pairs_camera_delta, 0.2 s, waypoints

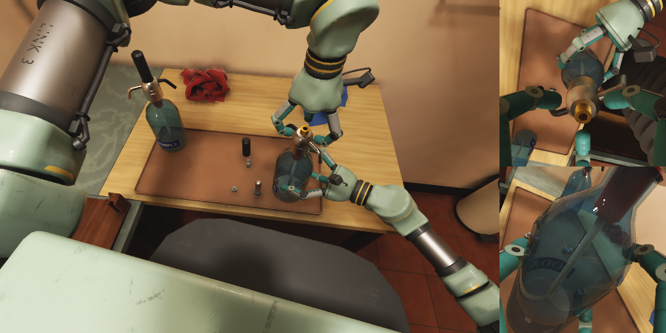R 132 4 648, -81 -35 48, 57 -70 44, 106, tips 0 -71 146, 50 28 148, -46 31 147. L 116 -74 505, 0 54 84, 65 63 -41, 52, tips 0 34 136, 29 -17 135, -29 -17 135. Base. Head 14 57. Camera 1470, 0 -54 -84

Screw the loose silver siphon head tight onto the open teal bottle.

R: position x=-2 y=+3 z=+3 rotation rx=-0.8 ry=-0.7 rz=+0.2 grip=-16 thumb thumb_x=+2 thumb_y=+40 thumb_z=-1 index index_x=-25 index_y=-28 index_z=-6 middle middle_x=+5 middle_y=-28 middle_z=-2 | L: position x=-1 y=+2 z=-2 rotation rx=-0.1 ry=-33.6 rz=-51.7 grip=+1 thumb thumb_x=+0 thumb_y=+0 thumb_z=+0 index index_x=+0 index_y=+0 index_z=+0 middle middle_x=+0 middle_y=+0 middle_z=+0 | base forward=+0 left=+0 turn_left=+0.0
